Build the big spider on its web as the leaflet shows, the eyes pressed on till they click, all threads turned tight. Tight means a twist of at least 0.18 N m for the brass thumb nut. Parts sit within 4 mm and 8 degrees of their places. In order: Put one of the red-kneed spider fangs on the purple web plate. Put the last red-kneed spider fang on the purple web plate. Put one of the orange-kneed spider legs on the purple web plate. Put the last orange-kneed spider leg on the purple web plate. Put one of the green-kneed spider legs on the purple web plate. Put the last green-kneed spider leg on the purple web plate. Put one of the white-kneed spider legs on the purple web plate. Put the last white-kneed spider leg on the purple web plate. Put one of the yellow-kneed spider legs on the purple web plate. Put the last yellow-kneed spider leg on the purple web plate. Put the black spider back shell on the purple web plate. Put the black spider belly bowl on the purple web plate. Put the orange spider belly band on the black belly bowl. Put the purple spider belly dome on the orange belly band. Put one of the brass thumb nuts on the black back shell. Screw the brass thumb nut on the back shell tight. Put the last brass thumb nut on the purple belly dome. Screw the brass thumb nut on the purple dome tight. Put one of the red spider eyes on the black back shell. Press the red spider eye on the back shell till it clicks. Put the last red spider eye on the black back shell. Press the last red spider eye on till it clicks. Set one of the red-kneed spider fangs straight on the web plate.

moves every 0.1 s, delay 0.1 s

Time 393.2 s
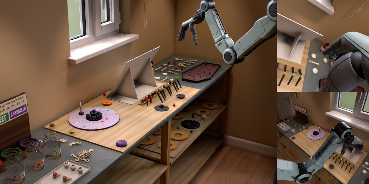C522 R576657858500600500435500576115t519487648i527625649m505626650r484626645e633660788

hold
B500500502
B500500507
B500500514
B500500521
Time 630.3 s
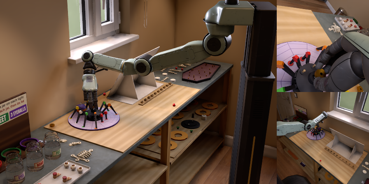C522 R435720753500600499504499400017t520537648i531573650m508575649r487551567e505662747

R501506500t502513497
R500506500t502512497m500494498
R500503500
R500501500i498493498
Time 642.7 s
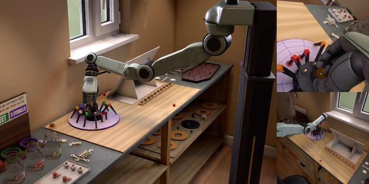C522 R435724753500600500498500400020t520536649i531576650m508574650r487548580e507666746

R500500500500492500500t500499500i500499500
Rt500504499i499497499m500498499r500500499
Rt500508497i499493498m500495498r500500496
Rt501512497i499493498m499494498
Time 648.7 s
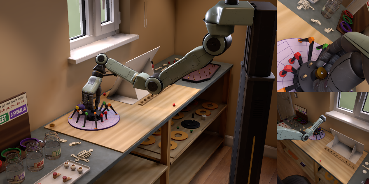C522 R435724753500600500464500407028t519532649i531579650m508579650r487548579e518682744

R499499500500473500500t500504500i500494499m500496500
R500499500500477500500t500505500i500494500
R500499500500479500500m500496500
R500500500500482500500t500501500i499502500m500496500
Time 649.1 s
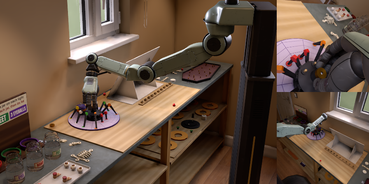C522 R435724753500600500495500400021t519536649i531576651m508576650r487548579e508668746

R500500500500489500500t500502500i499497499m500499500
Rt501507498i499494498m500499499r500501498
Rt501509497i499492498m500498498r500500496
Rt501508498
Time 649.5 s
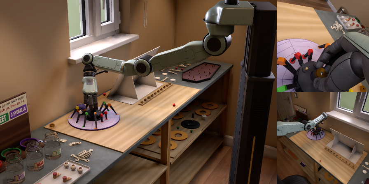C522 R435724753500600500505500400018t520537648i531575650m508574649r487549577e505662746

R500499500500502500500m500497499r500500496
R500499500501510500500r500500497
R500499500501518500500r500500497
R501499501500521500500t501508498r500501497
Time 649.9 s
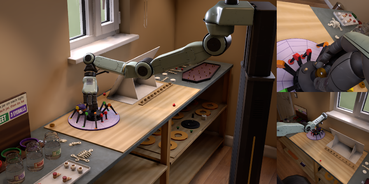C522 R435724753500600501486501401018t519537648i531575650m508574649r487548573e509670745

R501500501499524500500
R500500500500528500500r500501497
R500500500500531500500t502510497i499492498m500496498r500501497
R501500500500534500500t502512497m500495498
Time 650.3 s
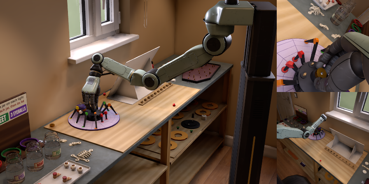C522 R435724753501600500445500416018t519538648i531575650m508574649r487550569e519684743

R500500500500536500500r500501498
R500500500500537500500i498492498r500502499
R501500500500537501500
R501500500501537501500
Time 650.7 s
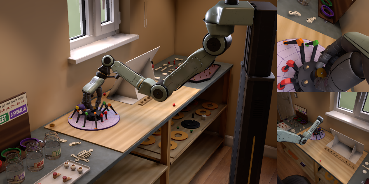C522 R435724753500600499412500452018t519538648i531575650m508574649r487552568e530698736

R500500500501537500500
R500500500500538500500
R500500500500537500500
R500500500501537500500
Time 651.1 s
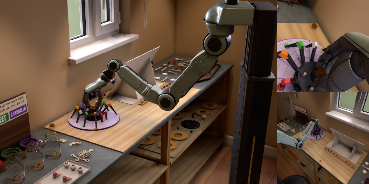C522 R435724752500600499400500507018t519538648i531575650m508574649r487552568e537705727

R500500499501537500500
R500500499500537500500
R500500500500537499500
R500500500501537499500
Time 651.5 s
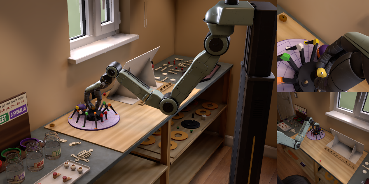C522 R435724752500600499420501560018t519538648i531575650m508574649r487552568e536706720

R500500500501537499500
R500500500501537500500
R500500500501537500500
R500499500500537499500
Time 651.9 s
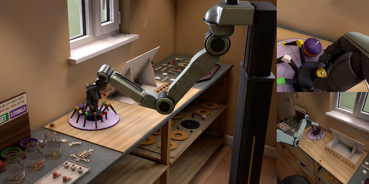C522 R435724752499600500465500594017t519537648i531575650m508573649r487552568e528701715

R499500500500538499500
R499500500500538500500
R500499500500527500500t502508498i499495498m500498499
R500499500500499499500t501502500i500499500m500499500
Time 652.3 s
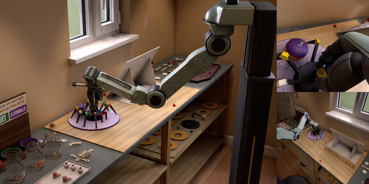C522 R435724752499600500516500599018t519537648i531574650m508574649r487552568e517691713

R500499500500474499500t500499500i500501500m500501500
R501499500500464500500
R501500501500462501500t500499500i500501500m500501500
R500501500500462501500t500499500i500501500m500501500
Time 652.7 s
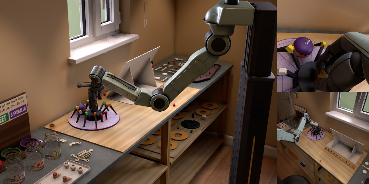C522 R435724752500600500469500595021t519536649i531576651m508575649r487552568e527700714

R500501500500463500500t500497500i500503500m500504500
R500500500500463500500t499497500m500504500
R501500501499463500500i500502500r500500501
R501501501499463500500t500499500i500502500r500498505
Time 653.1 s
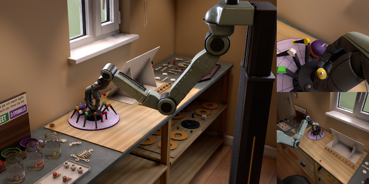C522 R435724752501600500418501558028t519532649i531579651m508579649r487552568e535706719

R500500501499463501500t501500500r500497508
R500500501499463501500i500500499r500497508
R500500501499463500500r500499506
R500500501499462500500r500500504
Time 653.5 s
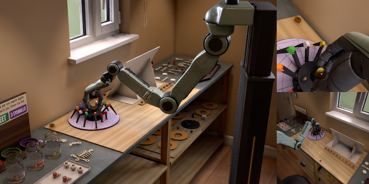C522 R435724752500600501401500512028t519532649i531579650m508579649r487549577e537705726

R500501501499463500500
R500500501499463500500
R500500500499463499500
R500500500499463499500
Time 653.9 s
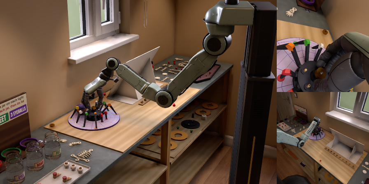C522 R435724753500600501410500456028t520532649i531579650m508579649r487549579e531699735

R500500500499463499500
R500499501499463499500
R500499501499463500500
R500499500499466500500
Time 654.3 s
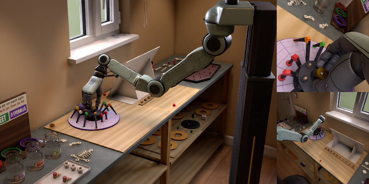C522 R435724753500600500454500411028t520532649i531579650m508579649r487549579e520686742

R499499500500469499500t500502500
R499499500500473499500t500505500i500496501m500497501
R500499499500477500500t500505500m500496501
R500499500500479500500t500505500i500495500m500496500
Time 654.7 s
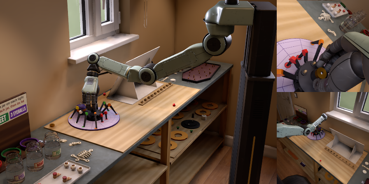C522 R435724753500600500492500400021t520536649i531577651m508576650r487549579e510671746

R500499500500482500500t499500500i500493500m500494500
R500499500500490500500t500502499i499496499m500498499
R500500500t500507498i499495498m500497499r500500499
Rt501513497i499494498m500497498r500500496
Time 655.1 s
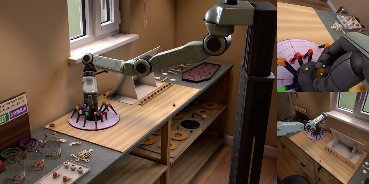C522 R435724753500600500505500400019t520536649i531575650m508574650r487549579e505662746

Rt501514496i499493498m500495498
R500500500500503500500i499492498r500500497
R500500500500511500500m500494498r500500497
R500499500500518500500r500500497
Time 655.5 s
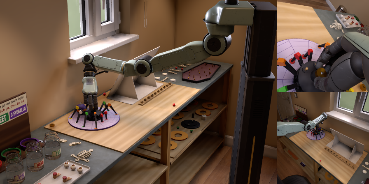C522 R435724753500600500493500400017t520538648i532574650m508574650r487549574e507666746

R500499500500521500500r500500497
R500500500500524500500r500501497
R500500500500528500500
R501500500500532501500r500501497
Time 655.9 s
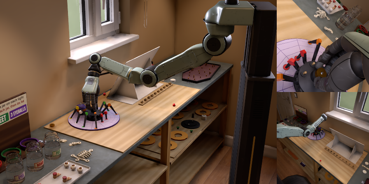C522 R435724753501600500461500408017t520538648i532574650m508574650r487550571e516681744

R500500500501535501500
R500500500501536500500r500501498
R500500500500537500500
R500500500500537500500
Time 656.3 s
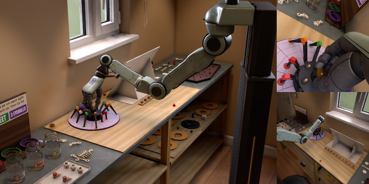C522 R435724753500600500419500442017t520538648i532574650m508574650r487551568e528696738

R500500500500537500500
R500500500500537500500
R500500500501537500500
R500500500501537500500
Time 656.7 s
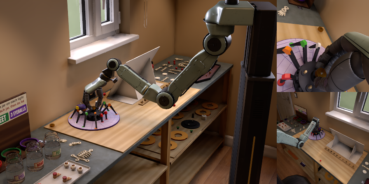C522 R435724752500600500400500495017t520538648i532574650m508574650r487551568e536704729

R500500500500537500500
R500500500500537500500
R500500500501537500500
R500500500501537499500
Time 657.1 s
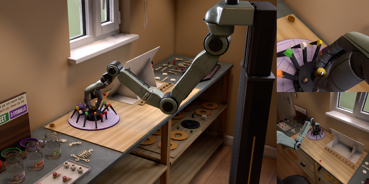C522 R435724752500600499417500555017t520538648i532574650m508574650r487551568e537706721

R500500500500537499500
R500500500500538500500
R500500500501537500500
R500500500501537499500t502513496i498492497r500501499
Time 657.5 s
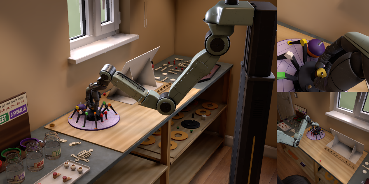C522 R435724752499600500459500591017t520538648i532574650m508573650r487551568e531703715

R500500500500537499500
R500500500500537499500
R500499500500537499500
R500499500500526500500t501508498i499496499m500498499
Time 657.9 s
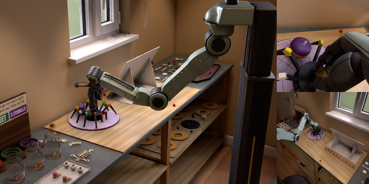C522 R435724752500600500508500600017t520538648i531574650m508573649r487552567e518693713

R500499500500496500500t500501500i500499500m500499500
R500499500500472500500t500499500i500501500m500501500
R501500501500464500500
R500500501500462500500t499499500i500501500m500501500
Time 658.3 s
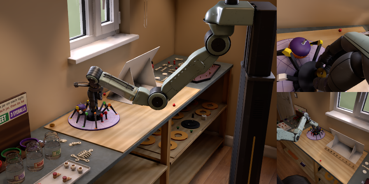C522 R435724752500600500475500597020t521535649i532575650m508574650r487552567e524698714

R500500500500462500500i500501500m500502500
R500500500500463501500t499497500i500503500m500504500
R501500500499463501500
R501500501499463500500i500502500
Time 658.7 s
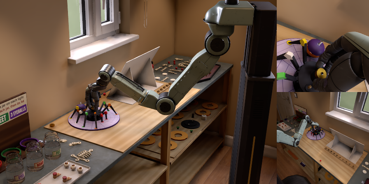C522 R435724752501600500431500573026t520533649i532577650m508578650r487552567e534705718

R500501501499463500500i500502500m500501500r500498505
R500501501499463501500t500501500i499502500m500501500r500496508
R500500501499463501500r500497509
R500500501499463500500r500499507
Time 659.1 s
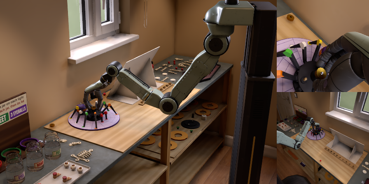C522 R435724753500600501402500517027t520533649i531580650m508579650r487548576e537706724

R500500501499463500500
R500500500499463500500r500500503
R500500500499462500500
R500500501499462499500
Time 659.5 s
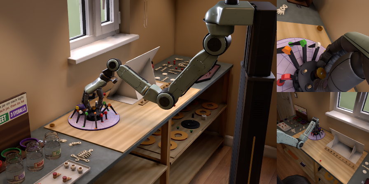C522 R435724753500600501405500468027t520533649i531580650m508579650r487548579e533701733

R500500501498463499500
R500499500498463500500
R500499500499463500500
R500499500500464499500
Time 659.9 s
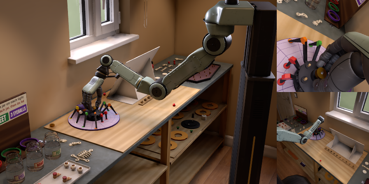C522 R435724753500600500438500422027t520533649i531580650m508579650r487548580e523689741

R499499500500466499500
R499499500499469500500t500502500i500498500m500499500
R500499500500474500500t500505500i500494500m500495500
R500499500500478500500
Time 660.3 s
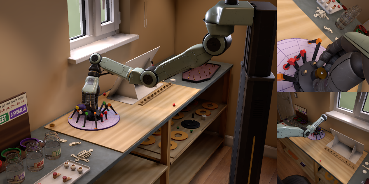C522 R435724753500600500480500402024t520535649i531578650m508578650r487548580e512674745

R500499500500479500500t500505500i500494500m500495500
R500500500500482500500t500501500i500497499m500500499
R500500500500491500500t500505498i499495498m500498499r500500499
Rt500511497i499494498m500497499r500500496
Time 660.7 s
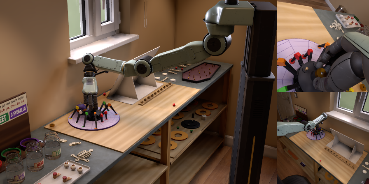C522 R435724753500600500505500400019t520537649i531575650m508575649r487548580e505662746

Rt500512496i499493498m500495498
Rt500510497i499494498m500496498r500500496
R500499500501502500500t501511497i499493498m500495498r500500497
R500499500501510500500r500500497
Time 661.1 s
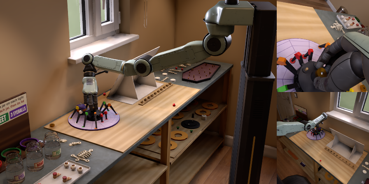C522 R435724753500600500503500400018t520538648i531575650m508575649r487548575e506663746

R500499500500518500500r500500497
R500499500500522500500r500501497
R500499500500525500500t501512497r500501497
R500499500500528500500i498493498m500495498r500501497
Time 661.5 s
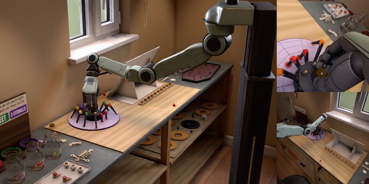C522 R435724753501600500466501406017t520538648i531575650m508574649r487549570e514677745

R500500500500531501500
R500500500500535501500r500501498
R500500500500537500500
R500500500500537500500
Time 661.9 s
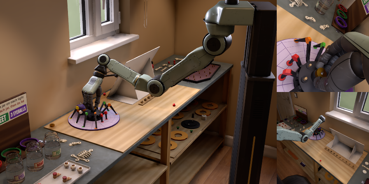C522 R435724753501600500428500431017t520538649i531575650m508574649r487550568e526692739

R500500500500537500500i499492498r499502499
R500500500500537500500
R500500500501537500500
R500500500501537500500
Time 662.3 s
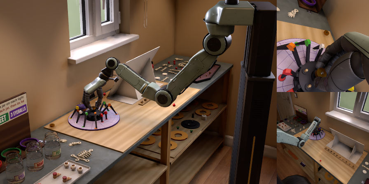C522 R435724752500600500402500481017t520538649i531574650m508574649r486552567e535702731

R500500500500537500500
R500500500500537500500
R500500500501537500500
R500500500501537500500
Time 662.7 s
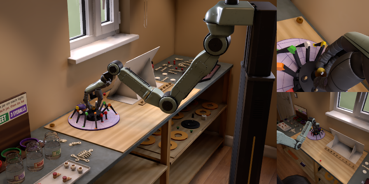C522 R435724752500600499410500543017t520538649i531574650m508574649r486552567e538706723

R500500500501537500500
R500500500501537499500
R500500500500537499500
R500499500500537500500
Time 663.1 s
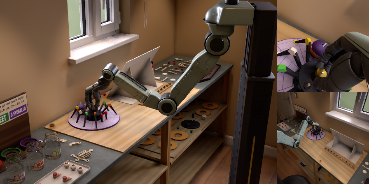C522 R435724752500600499447501585017t520538649i531574650m508574649r486552567e533704717

R500499500501537500500
R499499500501537499500
R499499500500538499500
R500499500500537500500
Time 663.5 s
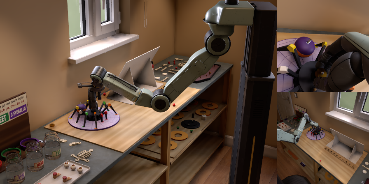C522 R435724752500600500495500600017t520538649i531574650m508574649r486552567e521696713

R500499500500525500500t501508498i499496499m500497500
R500499500500496499500t500501500i500499500m500499500
R501499500500472500500t500499500i500501500m500501500
R501500501500463500500
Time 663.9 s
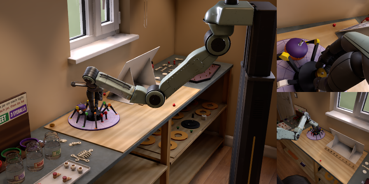C522 R435724752500600500496500600019t520537649i532575651m508575650r486552567e521695713

R500500501500462500500t500499500i500501500m500501500
R500500500500463500500t500499500i500501500m500502500
R501501500499463501500t500497500i500504500m500504500
R501501500499463501500t499497500
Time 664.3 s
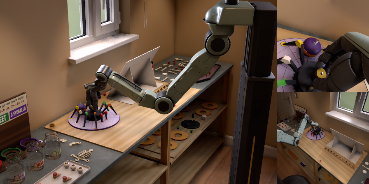C522 R435724752500600500437500577025t520534649i532578650m508578649r486552567e532704716

R501500501500463501500i500503500m500502500r500499502
R500500501500462500500r501497507
R500500501499463500500r501497508
R500500501499463500500t500500499i499500499r501498508
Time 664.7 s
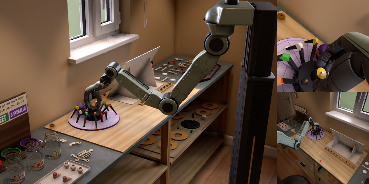C522 R435724752501600501405500531028t519532649i532580650m508579649r487549574e537706722

R500500501499463500500r500499506
R500500500498462500500
R500500500498463500500
R500500501499463500500r500500501
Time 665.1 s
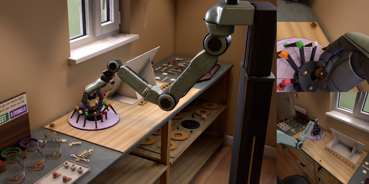C522 R435724752501600501402501482028t520532648i531579649m508579649r487548579e535703731

R500500501499463500500
R500500501499463500500
R500499500499462500500
R499499500499462499500
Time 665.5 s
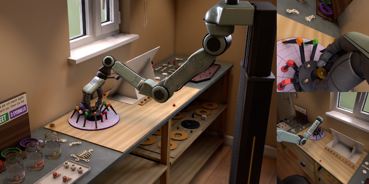C522 R435724753500600501427500431028t520532648i531579649m508579649r487548579e526693739

R499499500499464499500
R500499500499467500500
R500499500500469500500
R500499500500473500500t500503500i500497500m500496500
